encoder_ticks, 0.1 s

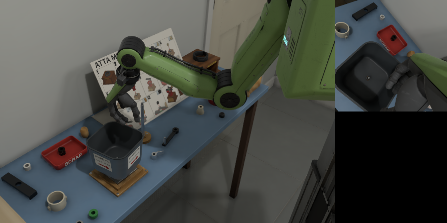R joints 17 6 100 -106 18, 476 -198 218, -41 12 -91, 85 -32 -42, 34, tips 15 22 124, 23 72 125, 6 71 125, -10 40 66. Torso joints 911. Base. Camera 319 590 861, 4 -79 -61, -100 -7 2
2236,2113,3187,843,2258,34,15,22,124,23,72,125,6,71,125,-10,40,66,911,0,0,2048

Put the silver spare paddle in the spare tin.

2122,2154,3292,947,2291,34,15,22,124,24,72,125,6,71,125,-10,40,66,911,0,0,2048
